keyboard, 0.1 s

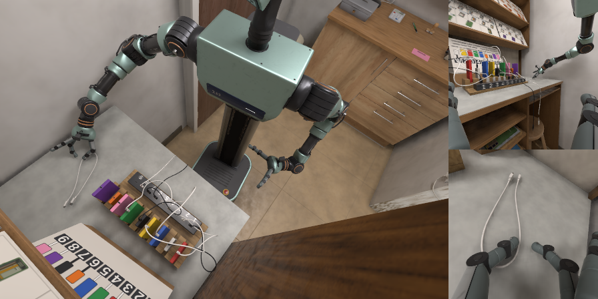R -544 961 388, -25 67 -70, -95 -32 4, 61, tips 0 -16 145, 12 104 128, -12 21 147. L 242 900 360, -97 -20 -12, -13 5 99, 126, tips 0 96 132, 12 -103 128, -12 -103 128. Base. Camera 1848, 11 90 43, 99 -12 0

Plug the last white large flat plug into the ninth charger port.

R> d2 r5 s14 k1 q1 x1
